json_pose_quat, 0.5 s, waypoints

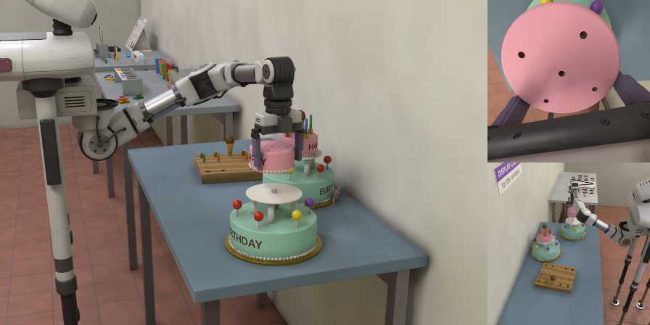R 663 -366 245, 1 -3 -100, 99 15 0, 108. Base. Camera 148 -1759 709, 28 91 -30, 96 -29 0
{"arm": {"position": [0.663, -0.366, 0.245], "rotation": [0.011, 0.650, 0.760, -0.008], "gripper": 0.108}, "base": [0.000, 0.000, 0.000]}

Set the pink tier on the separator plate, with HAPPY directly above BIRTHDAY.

{"arm": {"position": [0.667, -0.378, 0.204], "rotation": [0.011, 0.613, 0.790, -0.007], "gripper": 0.095}}
